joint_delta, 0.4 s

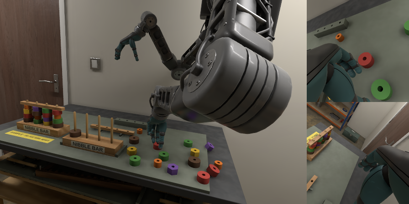R joints 33 24 -28 129 21 -112 39, 483 -148 403, 0 0 -100, 100 0 0, 96, tips 15 -12 123, 21 106 124, 4 106 125, -13 107 122. L joints 0 53 -61 128 18 -50 10, 223 102 80, -7 10 -99, -50 86 12, 52, tips 15 -14 124, 23 -80 126, 6 -81 125, -10 -41 66. Torso joints 730. Base. Camera 94 735 400, 24 -94 -23, -96 -26 7

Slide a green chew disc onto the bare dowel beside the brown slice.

R500500500500499500500500 L466500491496452517516501t500501500i500500500m500501500r499500500 B500500500
